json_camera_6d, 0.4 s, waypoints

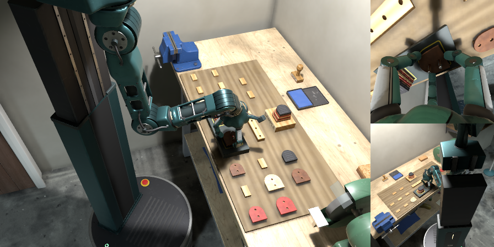R 171 47 1247, 1 66 75, -70 54 -47, 56, tips 0 -35 152, 32 18 152, -32 18 152. Base. Camera 1870, -1 -66 -75
{"arm": {"position": [0.171, 0.047, 1.247], "rotation": [0.713, 0.521, -0.468, -0.701, 0.540, -0.466], "gripper": 0.056, "thumb": [0.000, -0.035, 0.152], "index": [0.032, 0.018, 0.152], "middle": [-0.032, 0.018, 0.152]}, "base": [0.000, 0.000, 0.000]}

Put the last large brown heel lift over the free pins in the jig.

{"arm": {"position": [0.171, 0.050, 1.250], "rotation": [0.714, 0.520, -0.470, -0.701, 0.541, -0.465], "gripper": 0.063, "thumb": [0.000, -0.039, 0.152], "index": [0.035, 0.021, 0.152], "middle": [-0.035, 0.020, 0.152]}, "base": [0.000, 0.000, 0.000]}
